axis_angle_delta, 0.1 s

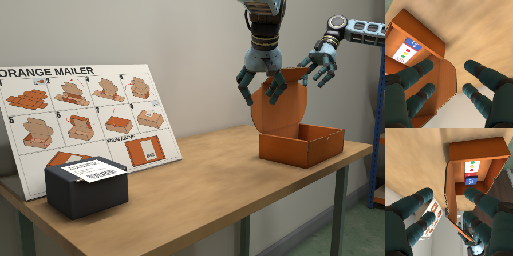R 513 -240 989, 6 64 -77, -99 11 1, 39, tips 19 -27 131, 19 28 132, -19 27 131, -19 -27 131. L 467 114 967, 29 -33 -90, 70 72 -4, 38, tips 19 27 131, 19 -27 131, -19 -27 131, -19 27 131. Base. Camera -29 841 1057, 70 -69 -19, -70 -71 -1

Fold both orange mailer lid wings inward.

right position: 0.0 0.0 0.0; rotation: -0.18 -0.19 -0.96 0.1; gripper: 3.9; thumb: 0.0 0.1 0.0; middle: 0.0 0.1 0.0; ring: 0.0 0.1 0.0
left position: 2.7 -0.6 1.3; rotation: -0.27 -0.22 -0.94 26.1; gripper: 3.8; thumb: 0.0 0.0 0.0; index: 0.0 0.0 0.0; middle: 0.0 0.0 0.0; ring: 0.0 0.0 0.0
base: 0.0 0.0 0.0
